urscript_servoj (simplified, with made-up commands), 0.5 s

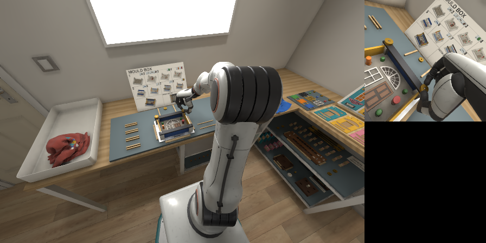R joints 21 11 111 32 44 -86, 617 -96 83, -1 1 -100, 92 40 0, 6, tips 24 46 155, 26 85 157, 9 63 90, -14 59 80, -31 59 73. Torso joints 403. Base. Camera 16 129 669, 64 -23 -74, -34 -94 0
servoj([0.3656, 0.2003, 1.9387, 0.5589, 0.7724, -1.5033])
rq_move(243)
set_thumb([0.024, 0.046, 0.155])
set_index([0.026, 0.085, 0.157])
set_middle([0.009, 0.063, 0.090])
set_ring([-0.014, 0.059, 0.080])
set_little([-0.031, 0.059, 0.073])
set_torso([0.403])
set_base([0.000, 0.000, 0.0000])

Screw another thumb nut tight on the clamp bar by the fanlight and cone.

servoj([0.2664, 0.1038, 2.0599, 0.2994, 0.4442, -0.7069])
rq_move(255)
set_thumb([0.027, 0.062, 0.147])
set_index([0.028, 0.070, 0.149])
set_middle([0.009, 0.064, 0.089])
set_ring([-0.014, 0.061, 0.080])
set_little([-0.031, 0.060, 0.072])
set_base([0.000, 0.000, 0.0001])
